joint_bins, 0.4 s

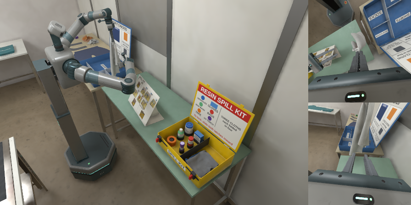R joints 74 55 -77 121 -72 39 -31, 537 -66 1188, 10 86 -51, 99 -12 -1, 34. L joints 116 30 -86 97 -68 102 -132, 574 130 1371, 5 -1 -100, 36 93 0, 3. Torso joints 854. Base. Camera -177 -1665 2094, 43 65 -63, 81 -58 -4

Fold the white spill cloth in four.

122 105 140 99 161 154 84 68 131 126 126 121 131 128 83 12 128 128 128 128
